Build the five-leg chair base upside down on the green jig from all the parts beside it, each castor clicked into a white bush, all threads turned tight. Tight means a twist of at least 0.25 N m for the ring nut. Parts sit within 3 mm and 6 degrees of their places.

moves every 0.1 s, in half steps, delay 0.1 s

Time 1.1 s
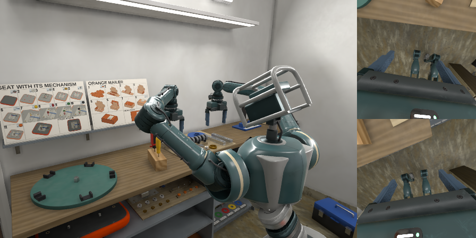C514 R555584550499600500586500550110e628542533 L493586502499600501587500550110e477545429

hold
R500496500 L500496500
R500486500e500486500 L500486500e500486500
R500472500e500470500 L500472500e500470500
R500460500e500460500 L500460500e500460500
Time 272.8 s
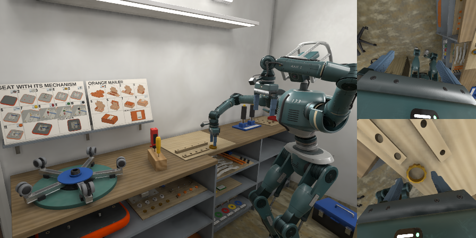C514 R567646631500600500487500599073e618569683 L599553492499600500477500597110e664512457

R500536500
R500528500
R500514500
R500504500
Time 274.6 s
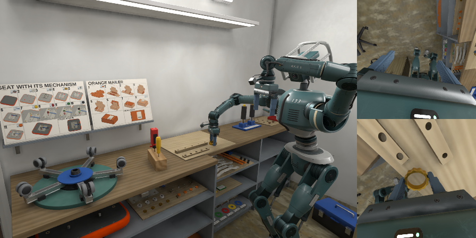C514 R566643630500600500478500598057e617569682 L599553492499600500477500597110e664511457

R472400472500426500500
R470402472501422498500e471468478
R470402472501422498500
R470400472500422500500
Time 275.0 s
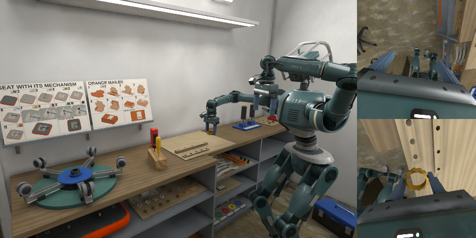C514 R560621625500600500431500573057e613563679 L599553492499600500477500597110e664511457

R472404474500424500500
R472404474500424500500
R477420477500436500500
R484444483500454500500
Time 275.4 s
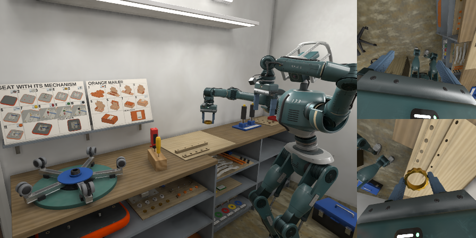C514 R554600619500600500402500522057e606557672 L599553492499600500477500597110e664512457

R490468491500474500500
hold
hold
R500500500
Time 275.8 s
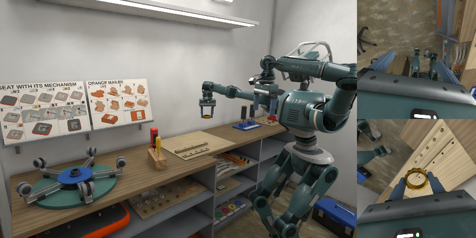C514 R551591616500600500400500499057e603554668 L599553492499600500477500597110e664512457

hold
B502501500
B505502500
B511504500
B517506500
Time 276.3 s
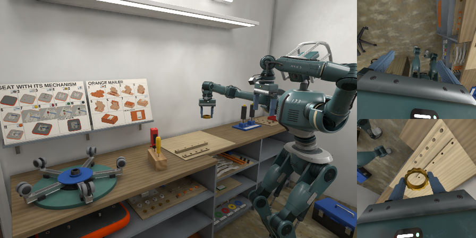C514 R551591616500600500400500500057e603554667 L598553492499600500477500597110e663512457

B522509501
B527511501
B532513501
B537515501
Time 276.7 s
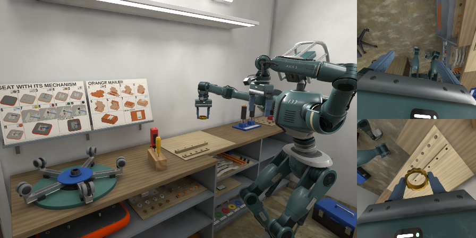C514 R542591610500600500400500500057e594554661 L590553486499600499477500597110e656512451

B542517501
B546518501
B550519501
B553521501
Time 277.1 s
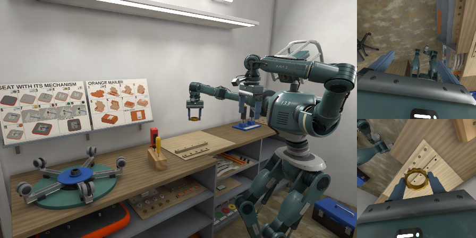C514 R524591596500600500400500499057e573554646 L572553472499600500477500597110e635512436

B556523501
B560524501
B562524502
B565525502
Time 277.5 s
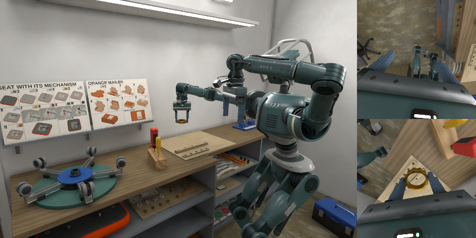C514 R501591580500600500400500499057e549554629 L550553456499600500476500597110e612512419

B566526501
B566526501
B566527502
B567527502
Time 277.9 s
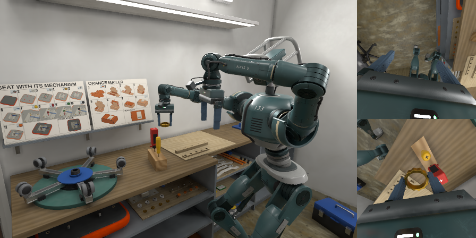C514 R478592563500600500400500498057e530554615 L527553439499600500476500597110e593512405

B567526501
B566526501
B565526502
B562525502
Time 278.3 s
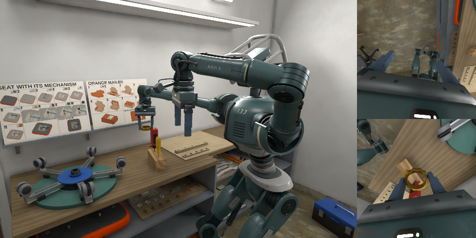C514 R452592544500600500400500498057e504554596 L502553420499600500475500597110e568512387

B559524501
B557522501
B555521501
B551520501
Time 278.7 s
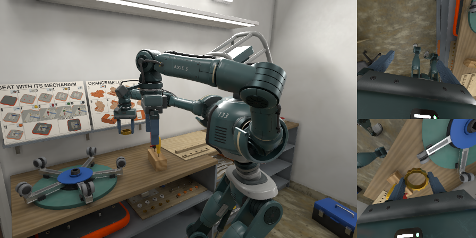C514 R429591526500600500400500498057e480554578 L479553403499600500475500597110e545512369

B547519501
B543517501
B538515501
B534514501
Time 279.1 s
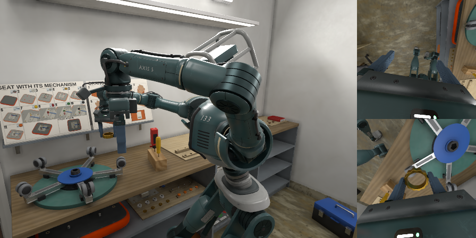C514 R410591512500600500400500497057e461554565 L461553389499600500475500597110e527512356

B529512501
B523509501
B518507500
B512505500
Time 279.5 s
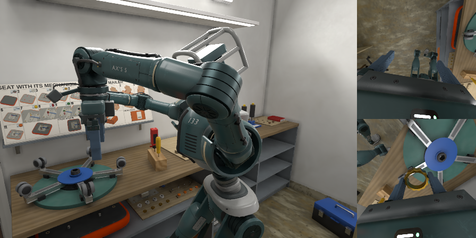C514 R399592503500600500400501497057e450554556 L450553380500600500474500597110e516512347

B506502500
hold
hold
hold
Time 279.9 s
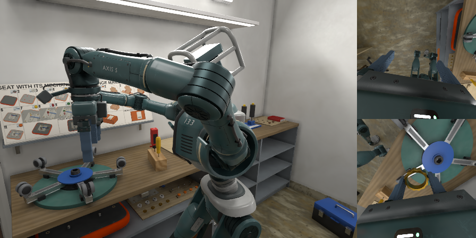C514 R396591501500600500400500497057e447554554 L447553378499600500474500597110e513512345

hold
R492508500500488500500
R482520504500474500500
R469536506500454500500
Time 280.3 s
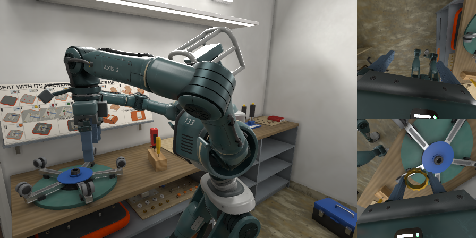C514 R396592501500600500400500493057e447554554 L447553378499600500474500597110e514512345

R457550507500436500500
R450556508500426500500
R450558508500422500500
R450558508499422502500e486514476
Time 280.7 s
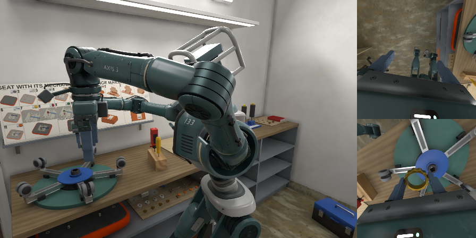C514 R387602502501600500413501451057e444558550 L447553378499600500474500597110e514512345

R450558508499424502500
R448556509499424502500
R450560508499424502500
R457564505499436502500
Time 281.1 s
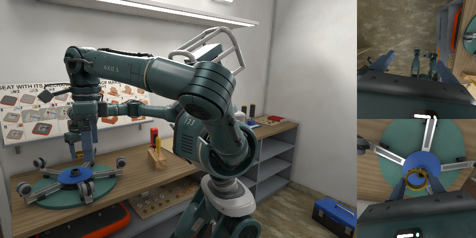C514 R376616504500600500455500411057e440563543 L447553378499600500474500597110e514512345

R467568506499450502500
R482558504500470500500
R494540500
R500520500
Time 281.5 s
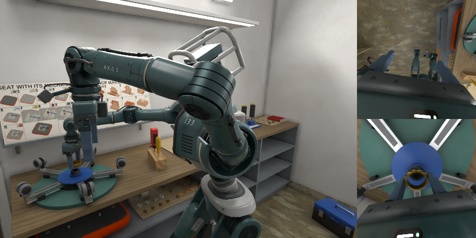C514 R369630506500600500491500400057e437569536 L447553378499600500474500597110e514512345

hold
hold
hold
hold
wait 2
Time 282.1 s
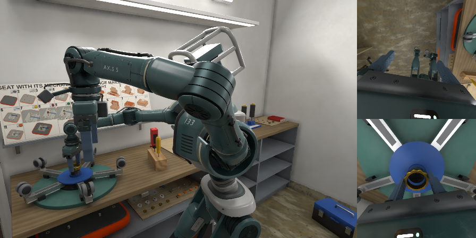C514 R369632506499600500492500400057e437570536 L447553378499600500474500597110e514512345

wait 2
R500504500
R498508499
R498508499
R500506500
R502506501
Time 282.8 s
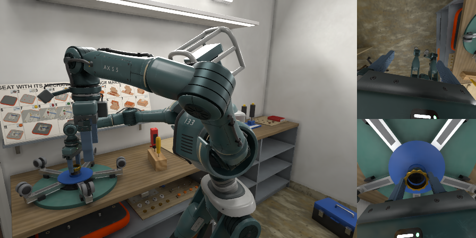C514 R368634505499600500492500400057e437571535 L447553378499600500474500597110e514512345

R500508500
R500510500
R500510500
R500506500
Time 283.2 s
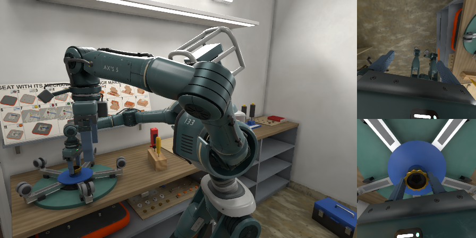C514 R368636505500600500492500400057e437572535 L447553378499600500474500597110e514512345

hold
hold
R500504500
R500510500
